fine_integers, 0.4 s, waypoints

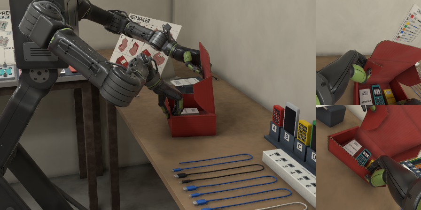R 425 -49 853, 0 1 -100, 98 22 0, 0, tips 15 42 122, 19 54 124, 5 53 124, -13 50 122, -28 53 109. L 543 92 969, 24 -79 -56, -97 -22 -10, 1, tips 16 -46 117, 20 -61 122, 4 -64 122, -12 -70 122, -28 -72 109. Base. Camera 356 -1595 1471, 2 94 -35, 100 -2 -1
42450,-4929,85325,-19643,-24491,-92,0,1548,4237,12209,1920,5430,12416,495,5268,12399,-1282,5044,12157,-2805,5272,10920,54318,9170,96864,18378,-15461,10636,126,1621,-4590,11684,1998,-6059,12204,424,-6373,12207,-1237,-6980,12198,-2754,-7162,10936,0,0,0

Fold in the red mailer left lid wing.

42211,-4953,84463,-19628,-24417,91,0,2127,7706,10022,1983,3395,11417,483,4180,11812,-1177,4720,11949,-2797,5268,10921,54534,8551,96857,17767,-16030,10286,0,1770,-5992,11122,2021,-4082,11615,427,-5249,11987,-1206,-5628,11961,-2759,-6099,10939,2,4,1
